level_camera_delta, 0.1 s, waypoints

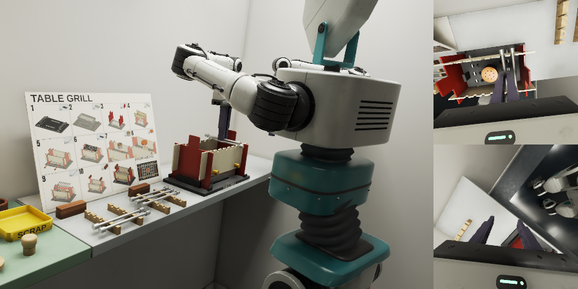R 245 214 1348, 0 100 1, -7 1 -100, 66. L 50 239 1236, 0 100 0, 55 0 83, 7. Base. Camera 397, 2 21 98, 99 -12 0

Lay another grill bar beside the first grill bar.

R500500500500500502500 L500512500500500500493 B500500500
